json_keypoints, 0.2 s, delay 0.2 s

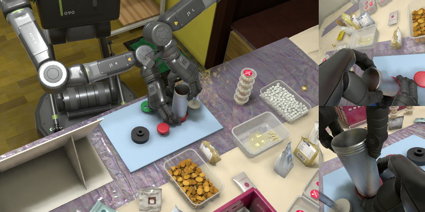R 495 248 28, 36 63 -69, 87 -49 1, 54, tips 15 13 124, 24 82 126, 7 82 125, -10 43 56, -22 42 51. L 499 251 135, -1 1 -100, -65 -76 0, 43, tips 15 -17 124, 23 -75 125, 5 -75 125, -10 -43 56, -22 -42 51. Base. Camera 1321 -131 1139, -60 23 -77, 29 96 6
{"right": {"points": [451.4, 173.3, 111.3, 462.2, 266.7, 28.0, 527.0, 230.0, 28.5], "thumb": [14.7, 12.8, 124.4], "index": [24.0, 82.2, 125.5], "middle": [7.2, 82.5, 125.1], "ring": [-10.0, 43.1, 55.8], "little": [-21.8, 42.0, 51.2]}, "left": {"points": [500.7, 250.2, 254.9, 478.8, 227.0, 135.1, 519.7, 274.5, 134.8], "thumb": [14.9, -17.0, 124.2], "index": [23.4, -74.8, 125.4], "middle": [5.4, -74.8, 125.3], "ring": [-10.1, -43.4, 55.8], "little": [-22.0, -42.0, 50.9]}, "base": [0.0, 0.0, 0.000]}

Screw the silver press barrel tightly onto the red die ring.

{"right": {"points": [451.0, 174.1, 109.2, 467.7, 263.9, 25.8, 519.9, 234.4, 26.0], "thumb": [16.8, 47.0, 116.4], "index": [22.0, 63.4, 122.4], "middle": [5.7, 62.1, 120.1], "ring": [-10.4, 42.6, 55.7], "little": [-21.3, 41.5, 51.6]}, "left": {"points": [499.0, 251.5, 254.4, 478.7, 238.2, 134.5, 517.9, 266.0, 134.4], "thumb": [17.1, -42.8, 118.3], "index": [22.4, -60.8, 122.4], "middle": [5.7, -61.7, 121.3], "ring": [-10.0, -43.0, 55.8], "little": [-21.4, -41.2, 51.1]}, "base": [0.1, 0.0, 0.000]}
